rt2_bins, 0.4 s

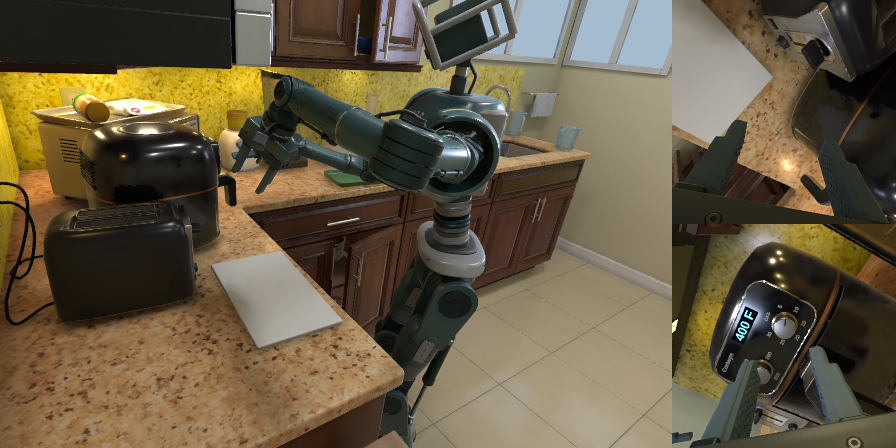R 624 -115 212, 67 74 1, 47 -42 -77, 41. L 472 260 263, 47 -14 -87, 82 -28 49, 60. Base. Camera 215 1058 549, 7 -90 -42, -99 -11 8

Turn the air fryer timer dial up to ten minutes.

1 128 128 128 128 128 128 159 128 128 128 128 128 128 117 128 128 128
